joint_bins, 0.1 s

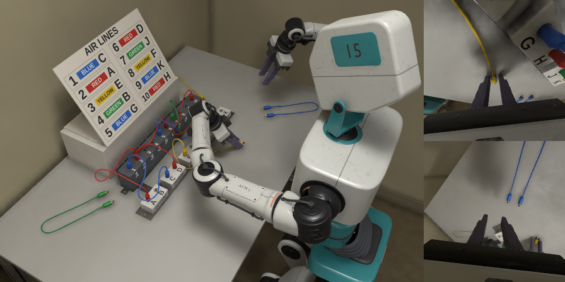R joints 133 80 -120 115 -89 82 -12, 455 -395 156, 35 0 -94, -67 70 -25, 36. L joints 77 -2 -84 56 -70 78 -75, 438 -148 17, -35 -45 -82, 79 -62 0, 23. Torso joints 304. Base. Camera -19 857 1173, 34 -60 -72, -87 -50 1

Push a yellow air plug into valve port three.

128 128 128 128 128 128 128 72 128 128 128 128 128 128 128 0 128 128 128 128
